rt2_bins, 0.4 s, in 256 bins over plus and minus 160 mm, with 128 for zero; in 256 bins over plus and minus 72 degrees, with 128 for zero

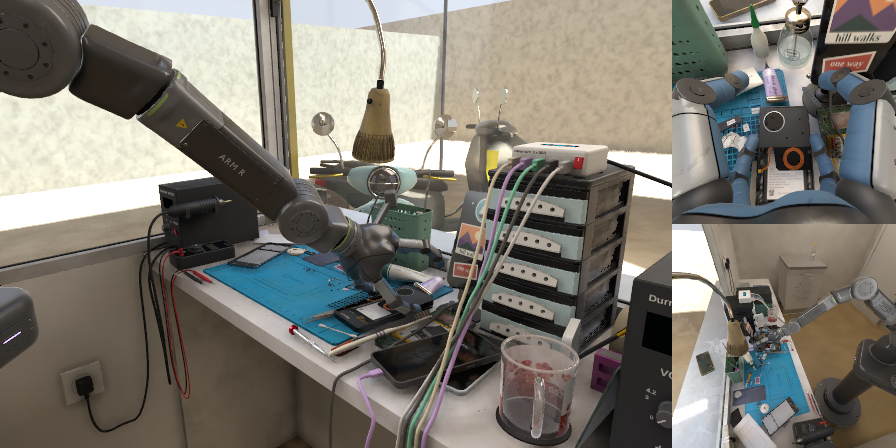R 702 318 56, 66 47 -59, 7 -82 -57, 106, tips 0 -61 146, 60 0 146, 1 62 147, -61 0 146. Camera 641 -450 361, -8 96 -26, 100 7 -3

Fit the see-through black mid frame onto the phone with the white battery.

0 128 129 126 127 129 143 100 128 128 128 128 128 128 128 128 128 130 128 128
